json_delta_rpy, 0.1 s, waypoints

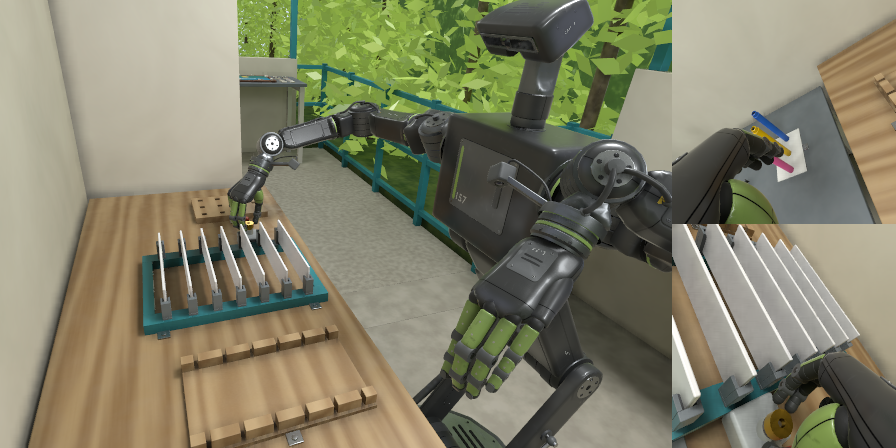R 458 -457 906, 0 0 -100, 82 58 0, 35, tips 15 22 124, 24 72 126, 6 72 125, -10 40 66, -21 39 59. L 348 338 1107, 0 0 -100, -97 -25 0, 96, tips 15 12 123, 21 -106 124, 4 -106 125, -13 -107 122, -28 -104 102. Base. Camera 666 615 1434, -36 -83 -43, -93 37 7

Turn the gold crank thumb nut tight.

{"right": {"position": {"x": 0.0, "y": 0.0, "z": -0.9}, "rotation": {"roll": -0.1, "pitch": 0.2, "yaw": -0.8}, "grip": 0.26, "thumb": {"thumb_x": 0.0, "thumb_y": 4.0, "thumb_z": 0.0}, "index": {"index_x": 0.0, "index_y": -7.0, "index_z": 0.1}, "middle": {"middle_x": 0.0, "middle_y": -5.0, "middle_z": 0.0}, "ring": {"ring_x": -0.2, "ring_y": -0.3, "ring_z": -0.4}, "little": {"little_x": 0.3, "little_y": 0.0, "little_z": 0.0}}, "left": {"position": {"x": 0.4, "y": 0.4, "z": -0.2}, "rotation": {"roll": -0.2, "pitch": 0.2, "yaw": -0.3}}, "base": {"forward": 0.0, "left": -0.1, "turn_left": 0.0}}
